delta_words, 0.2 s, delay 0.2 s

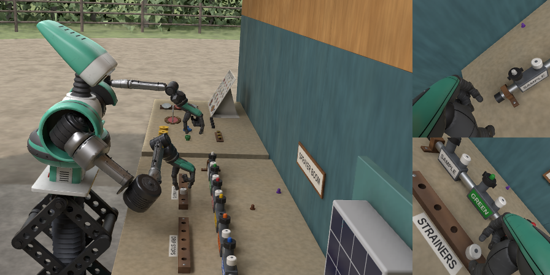R -58 729 1800, 0 100 0, 91 0 41, 23, tips 15 20 124, 15 73 125, 6 43 74, -10 40 66, -22 39 60. L -31 605 2165, 0 100 1, -100 0 -6, 30, tips 15 -16 124, 15 -78 125, 6 -44 74, -10 -40 66, -21 -39 59. Base. Camera 1632, 1 28 96, 100 -4 0

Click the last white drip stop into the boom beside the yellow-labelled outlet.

R down 11 tipaway 0 close 6t500504500i500496500m500500499r500500500l500500500 L right 0 open 1t500500500i499500500m500500500r500500500l500500500 B500500500
